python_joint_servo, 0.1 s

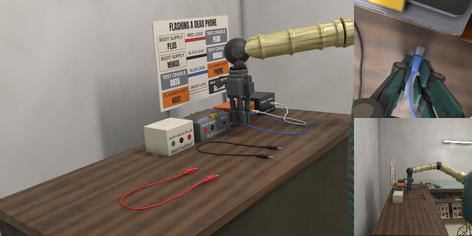R joints 111 56 69 100 -79 -85 35, 755 -343 53, -1 0 -100, 11 -99 0, 14. Torso joints 623. Base. Camera -106 685 400, 74 -63 -24, -67 -74 -8
arm.servo_j([1.930, 0.971, 1.201, 1.743, -1.380, -1.480, 0.619])
arm.gripper.move(0.014)
torso.move(0.623)
base.move(0.000, 0.000, 0.000)

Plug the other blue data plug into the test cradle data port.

arm.servo_j([1.926, 0.943, 1.196, 1.701, -1.374, -1.473, 0.603])
arm.gripper.move(0.000)
